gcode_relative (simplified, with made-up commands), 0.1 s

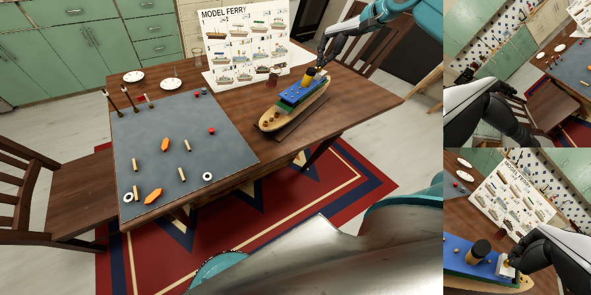R 540 -567 182, 3 -1 -100, 100 -6 3, 0, tips 15 41 123, 23 49 125, 6 51 124. L 415 382 400, 0 0 -100, -100 0 0, 96, tips 15 12 123, 21 -106 124, 4 -106 125. Base. Head -26 54. Camera 200 -29 440, 53 -25 -81, -43 -90 0

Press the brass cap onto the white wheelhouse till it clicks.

T1 G91 G1 X0.0 Y0.0 Z-2.2
